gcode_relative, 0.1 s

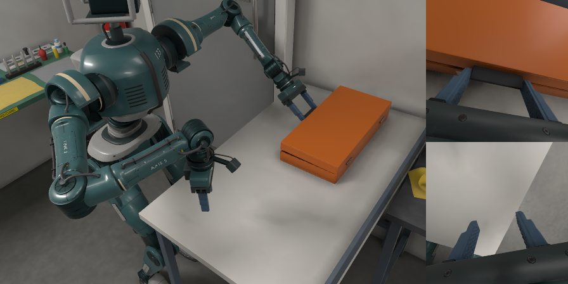R 447 -157 164, 0 0 -100, 51 -86 0, 60. L 449 462 73, 74 -5 -67, -6 -100 1, 80. Base. Camera 912 -644 879, -51 59 -62, 80 60 -9

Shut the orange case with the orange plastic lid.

T2 G91 G1 X-0.6 Y0.0 Z-1.7 A0.0 B0.0 C0.0 S75.9
